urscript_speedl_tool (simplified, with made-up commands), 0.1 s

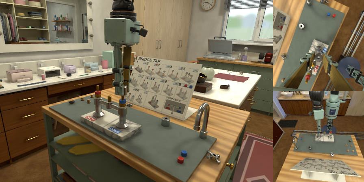R -47 193 654, 0 100 1, -41 1 -91, 35. Camera 1257, 1 30 95, 100 -4 0

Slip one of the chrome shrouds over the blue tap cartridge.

speedl(in_tool([-0.005, 0.002, 0.077, 0.00, 0.00, 0.00]), a=5)
rq_move(219)
